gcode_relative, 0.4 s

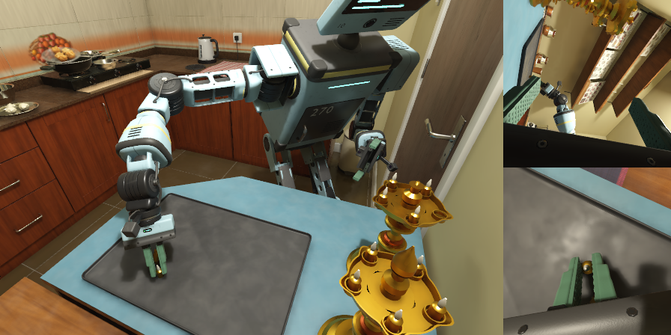R 426 -707 34, 47 -2 -88, -8 -100 -1, 14. L 348 -37 121, 53 -82 21, 2 26 96, 110. Base. Camera 858 -633 578, -77 31 -56, 38 93 -1

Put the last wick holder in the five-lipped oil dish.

T1 G91 G1 X2.5 Y6.8 Z60.4 A0.0 B0.0 C0.0 S0.0
